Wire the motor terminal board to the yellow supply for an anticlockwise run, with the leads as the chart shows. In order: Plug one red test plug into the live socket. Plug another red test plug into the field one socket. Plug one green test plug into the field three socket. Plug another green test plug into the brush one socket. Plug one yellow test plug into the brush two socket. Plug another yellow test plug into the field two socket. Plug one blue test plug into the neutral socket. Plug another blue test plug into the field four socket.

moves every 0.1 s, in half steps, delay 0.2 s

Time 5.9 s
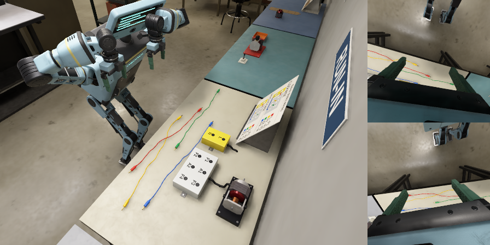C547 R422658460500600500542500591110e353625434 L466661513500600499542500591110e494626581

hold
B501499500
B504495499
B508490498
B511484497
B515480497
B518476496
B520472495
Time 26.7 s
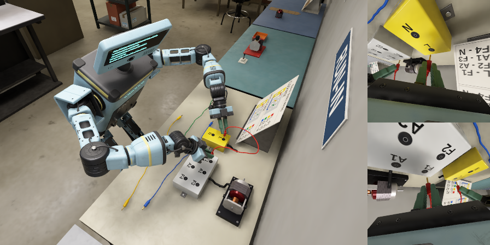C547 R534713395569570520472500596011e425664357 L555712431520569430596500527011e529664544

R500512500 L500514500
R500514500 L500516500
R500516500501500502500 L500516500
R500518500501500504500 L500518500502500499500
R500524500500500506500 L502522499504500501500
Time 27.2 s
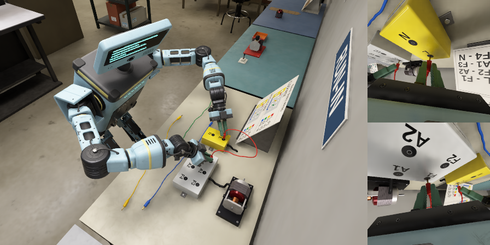C547 R534716395569569520472500596011e425666357 L555715431520569430596500527011e529666544

R500526500e510502505 L503524501507500502500
R499524498500500506500e508500504 L501522502
R499528498499500509500 L501528502507500502500
R499530498 L501530502
R499530498499500509500 L503532501509500503500
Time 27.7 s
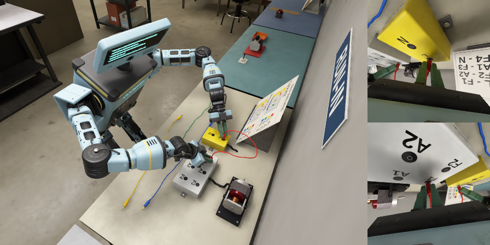C547 R534719395568571520472499596012e426666357 L555717431520570431596499527011e529667543

R497528499 L501528504
hold
R499516498499500504500 L501516502503500503500
R500502500500500500500 L503502501500500500500e499496504
R500498500502500499500 L500498500500500500500e499490503
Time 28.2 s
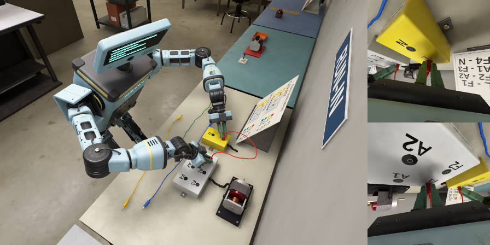C547 R534719395568571520472499596011e426666357 L555718431520570431596499527011e529667543

hold
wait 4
R500496500
hold
hold
R500498500499500498518 L500498500500500500518
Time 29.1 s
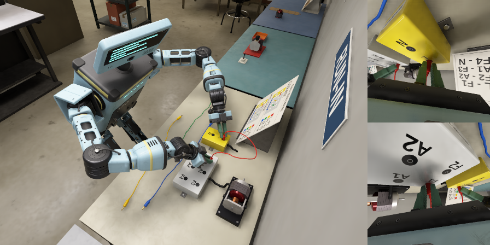C547 R534719395567571521472499596011e426666357 L555718431519570431596500527011e529666543

R497496499 L499496503
R482480495 L495482518
R466464492499500503500 L491464537502500499500
R456452493491496511500 L490450547512504498500
R456448493486490521500 L488448550524510497500
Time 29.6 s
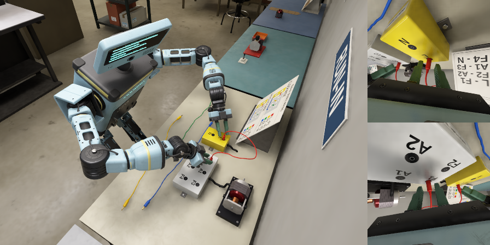C547 R529713393567572520472500596029e422664355 L554712437520571432596499527029e529664548

R461448496481488527500 L490448549532514496500
R464452499479488527500 L495452552536514495500
R468456504477488528500e517446522 L497456558536514495500e490454501
R469458508478486530500e523446526 L499458563536514495500e487452504
R469462514478486530500 L501462571537514497500
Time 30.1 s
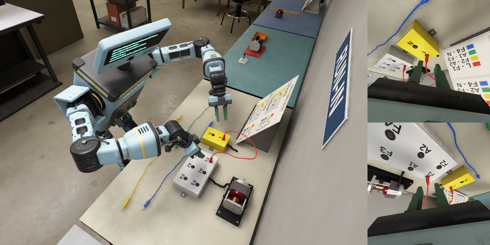C547 R520700393548587512462508592029e422651358 L552700449516586452598489514029e527652551

R470466518477488528500 L505466576537514497500
R472472524479488527500 L507472582536514495500
R471478528479488527503 L507478590536514495503
R470484532477488528500 L510486598536514495500e486478529
R473490534477488528504 L512492605536512495506e484480536
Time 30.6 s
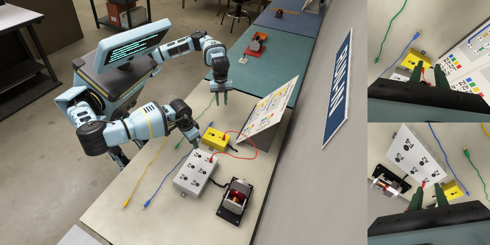C547 R511691398523597498447514584032e429640366 L553691471516597480599483496030e524644556

R472498538480488529500 L512498612536512495500e486492542
R473506540479488527505 L512506612536514495505e487498544
R473514542479488527500 L514514613534514496500
R473520542479488527504e539488551 L515520615534512496504
R473530542479488527500 L515530615534512496500
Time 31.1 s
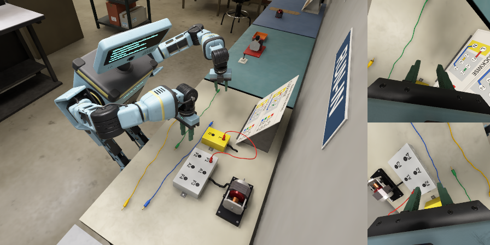C547 R504691408499598479434515574041e439634379 L556691501520598510596483478041e519642568

R476534543481490525505 L515536608534512496505
R477544541481490525500 L513546603534512496500e486520542
R478552538481488525505 L514552598534512496505
R479562534481488527500 L512560591534512496500
R483572533481488527500e546536559 L511572582534512496500
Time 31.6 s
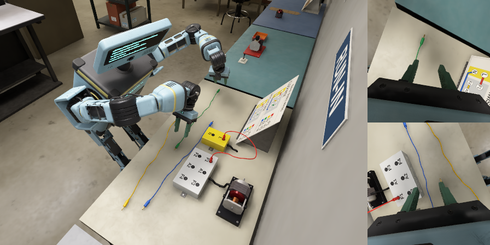C547 R496703421477588458422510562055e451636393 L560703533527588540592489461055e515649581

R488582527479488527500e545530578 L510582566534514496500
R490586520479488526500e543540577 L507588550532514496500
R495574510485490519500 L505576528526510496500
R497556503490494514500 L502556512518506497500
R500530500494496506500e511534509 L501528502510504497500
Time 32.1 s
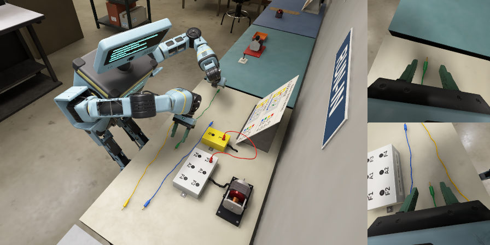C547 R493723426465573442415501553055e463648410 L562723547534574558587499450055e517657583

L498510501
hold
hold
hold
hold
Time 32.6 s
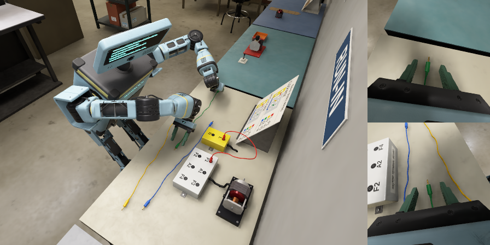C547 R493726426464571439414500552055e464652412 L561727547536571560586500449055e518658581

hold
R499502498
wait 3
R501510497500498500471 L501508502500496500471
R501518496501496502500 L501516504500494500500
R499520498501496502500 L501518504
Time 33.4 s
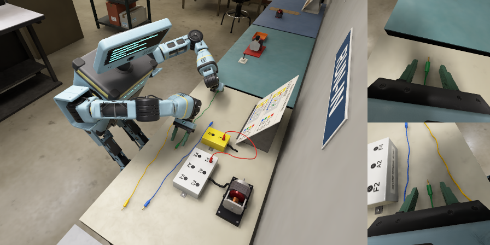C547 R493727426464571439414501551047e464653411 L561727547536571561586500450051e518658581

R500516500 L501516502500498500500
R500510500 L500512500
R500506500 L500506500
R500504500 L500502500
hold
